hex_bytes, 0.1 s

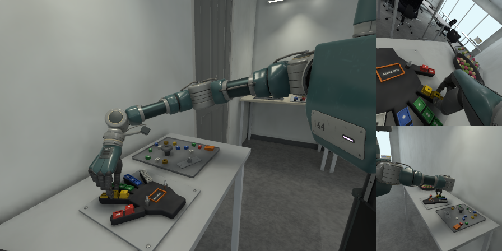R -239 359 468, 0 100 -8, -10 -8 -99, 4, tips 15 34 123, 16 61 125, 7 45 63, -10 43 56, -22 42 51. Base. Camera 407, -1 31 95, 100 3 0

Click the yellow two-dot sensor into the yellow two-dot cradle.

800800800800800800EB77FF7F2800800800800800800800800800800800800800800800800
